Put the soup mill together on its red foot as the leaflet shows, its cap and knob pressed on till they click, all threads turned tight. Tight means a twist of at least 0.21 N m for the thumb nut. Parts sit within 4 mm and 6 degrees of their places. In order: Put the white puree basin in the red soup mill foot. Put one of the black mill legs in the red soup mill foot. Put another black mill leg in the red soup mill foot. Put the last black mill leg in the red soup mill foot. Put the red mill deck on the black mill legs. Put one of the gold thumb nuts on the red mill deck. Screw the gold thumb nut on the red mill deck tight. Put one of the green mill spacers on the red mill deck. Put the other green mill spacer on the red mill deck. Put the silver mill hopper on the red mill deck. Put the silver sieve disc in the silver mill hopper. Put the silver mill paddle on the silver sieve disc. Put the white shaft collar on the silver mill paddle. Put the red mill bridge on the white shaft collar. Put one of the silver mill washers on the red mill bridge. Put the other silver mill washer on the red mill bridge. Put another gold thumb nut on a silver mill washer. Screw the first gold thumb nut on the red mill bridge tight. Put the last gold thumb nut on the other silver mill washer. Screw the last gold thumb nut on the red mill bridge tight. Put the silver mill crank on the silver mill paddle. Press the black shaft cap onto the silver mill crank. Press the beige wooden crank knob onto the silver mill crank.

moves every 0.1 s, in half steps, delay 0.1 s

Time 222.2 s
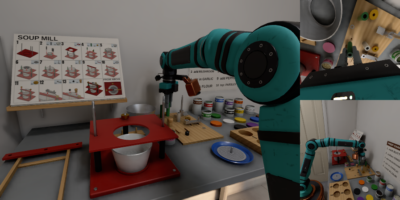C515 R522559447500600500561500580017

R481416386
R480418383
R481418384
R483420384
R483420384
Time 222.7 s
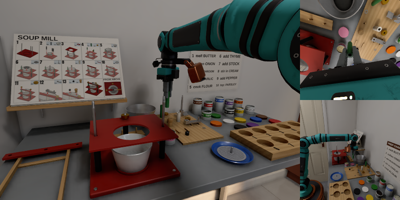C515 R518543425501600500561499580017

R482418382
R480418383
R480418383
R481418384
R481418384
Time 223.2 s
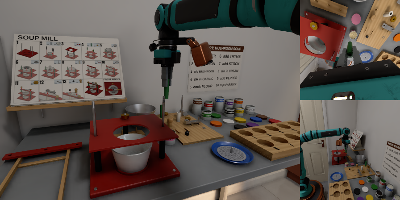C515 R514524398501600500561499580017

R481420386
R483430392
R488464416
R493502444
R495518472
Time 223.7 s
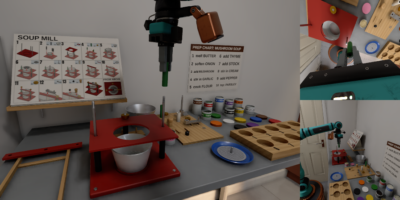C515 R510511376501600500561499580017

hold
hold
R501498497
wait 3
R501512497
R501526497
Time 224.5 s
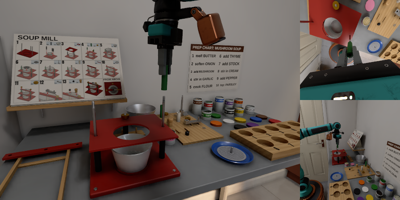C515 R510513374500600500560500580017

R501530497
R501522497
R501514497
R501510497
R501506497
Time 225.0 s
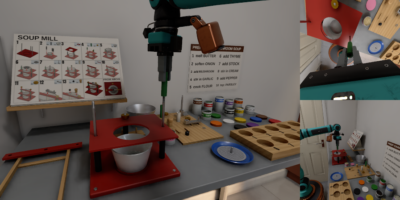C515 R510518373500600500560500580017

hold
hold
hold
R501526497
R501554497
R501580497
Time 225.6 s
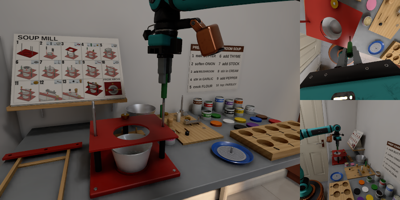C515 R510521373500600500560500580017

R501586497
R501586497
R501580497
R501562497
R501542497
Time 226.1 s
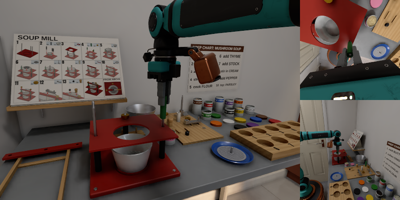C515 R510540374500600500560500580017

R501522497
hold
hold
hold
R501500497500500500511
hold
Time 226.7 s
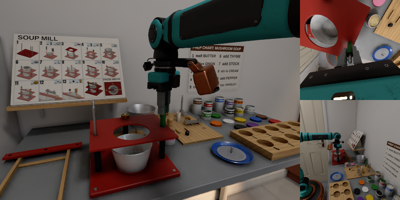C515 R510544374500600500560500580017

hold
hold
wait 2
R499468498
R499436498
R500398500
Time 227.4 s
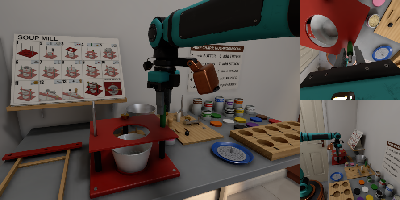C515 R510542373500600500560500580028

R502384508500498500500
R504402541501488497500
R507440575502478493500
R510490606501470491500
R512526618501466491504
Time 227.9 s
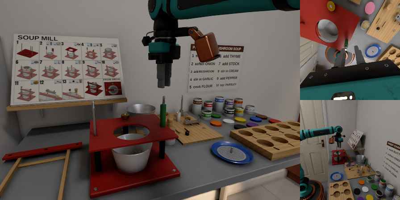C515 R510523384503600501552498585028

R511546622501464491500
R511552624501464491500
R511556624501464491500
R511556624501464491500
R513556624501464491500
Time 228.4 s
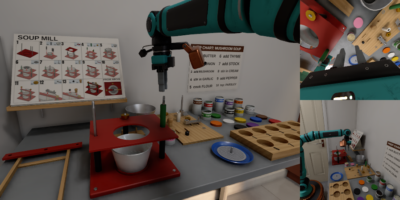C515 R512534410509600502527496596032

R511554624501464489500
R511554624501464489500
R511554624501464489500
R511554622501464489500
R511554622501464489500
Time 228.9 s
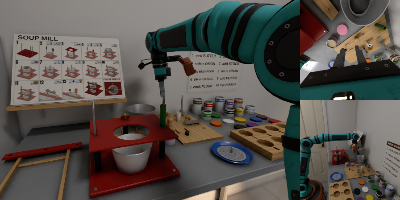C515 R514546437515599505500495600032

R511556624499464490500
R513554624499464490500
R513554622497464490500
R510550614499466490500
R510548591499474490500
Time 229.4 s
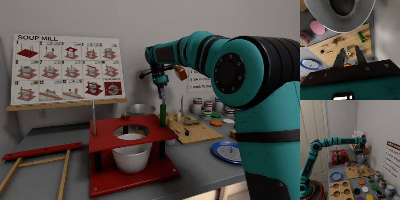C515 R516557463521598507473499596032

R508542565500482494500
R506526534499490496500
hold
R501500502
hold
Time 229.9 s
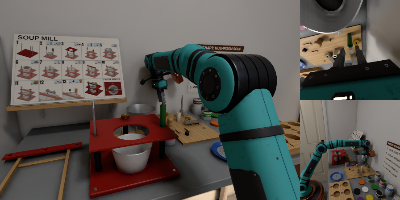C515 R517563472523597508465500594032

hold
R500520500
R500538500
R501550502502498499500
R500544500
R500534500
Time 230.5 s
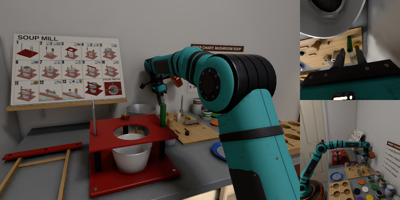C515 R516571473523597509465500594032

R499524498
hold
hold
R501498497
R501498497501500502468
hold
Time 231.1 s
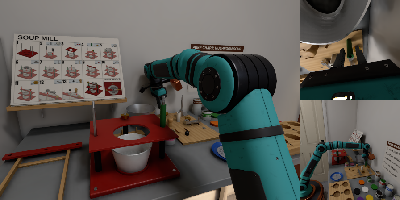C515 R516574473524597509465500594032

hold
hold
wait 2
R501466497
R501432496
R498394486
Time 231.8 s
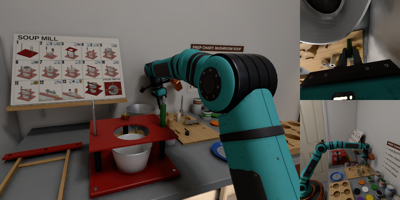C515 R516572473523597509465499594017

R493380471
R485384444
R477398419
R469422394
R465442381
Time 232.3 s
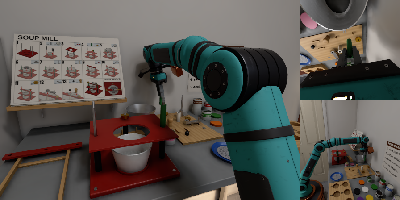C515 R513549463523597510465499593017

R465456373
R462462371
R464462371
R462462371
R461462370
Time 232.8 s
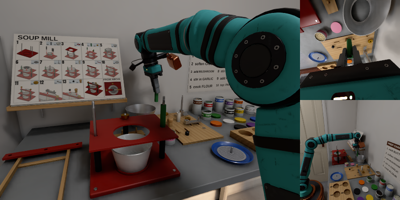C515 R505540436523597510465499594017

R458462371
R454460374
R451460377
R447458378
R442458380
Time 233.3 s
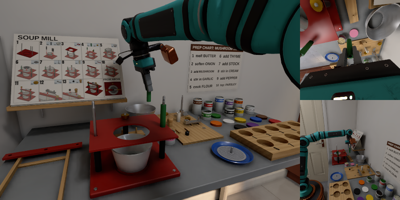C515 R496532409523597510465499593017

R437456384
R433456387498500501500
R430454390
R426454391
R423452394
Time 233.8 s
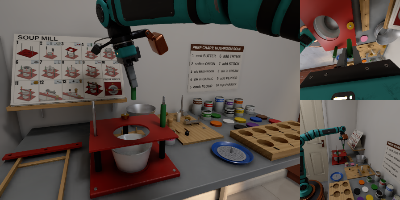C515 R482523384523597510465499594017

R421452395
R420454399
R424458404
R438472421
R456486440
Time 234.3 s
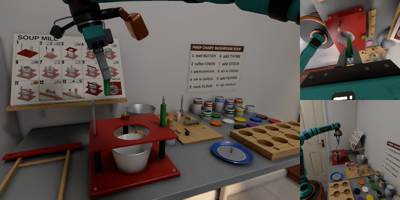C515 R467515364523597510465499594017

R475496466
hold
hold
hold
hold
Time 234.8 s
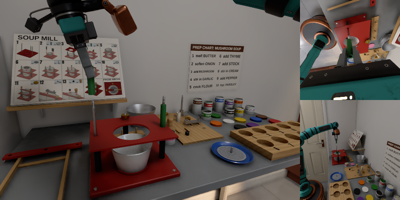C515 R460513357523597509465500594017

hold
hold
R504498499
R506498498
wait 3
R502510499
R501522497
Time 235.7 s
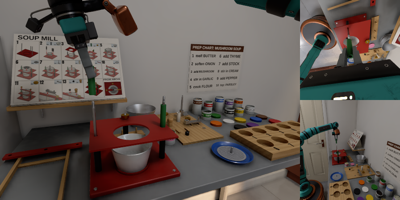C515 R461514357523597509465500594017

R503526497
R503520497
R504514499
R502510499
hold
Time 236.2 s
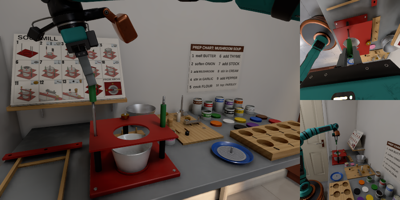C515 R461519357523597509465500594017

hold
R503498497
hold
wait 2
R502526499
R502554499
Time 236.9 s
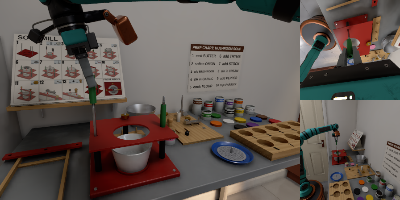C515 R461520356523597509465500594017

R502580499
R503586497
R503584497
R503580497
R501562497
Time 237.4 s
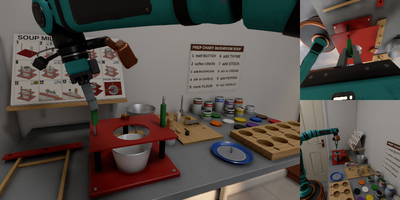C515 R461536356523597509465500594017

R504544499
hold
R504506499
hold
hold
R501500497500500500511
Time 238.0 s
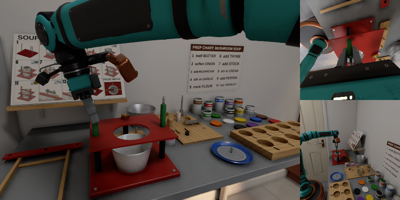C515 R461544357523597509465500594017

hold
hold
hold
R504496499
hold
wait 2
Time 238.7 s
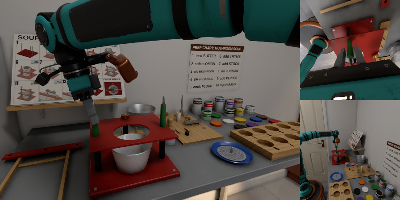C515 R461544356523597509465500594028

R502466499
R502434499
R505398503
R510390513501498502500
R526426544502492508500
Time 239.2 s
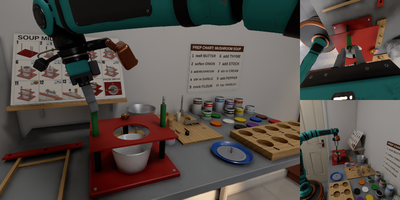C515 R461533357523597509465499594028

R543478579504488513500
R557524602505484517500
R560542611505484517500
R560550611507482517500
R560552611508482519500
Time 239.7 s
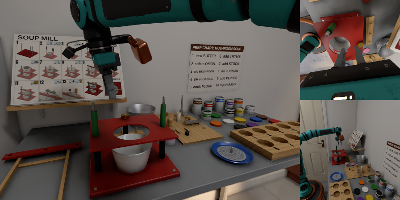C515 R471533377511599513455493589028

R560552613510482518500
R560550613510484518500
R560550613509484516500
R560550611509484516500
R562550611512482517500
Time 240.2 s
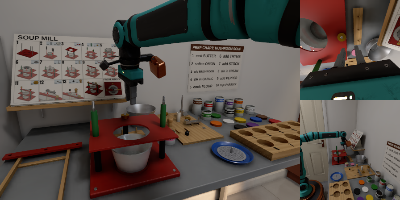C515 R483544402496598518446482582028

R560550611512482517500
R562552611514484517500
R560550611513484515500
R559548609513484515500
R555546604511486515500
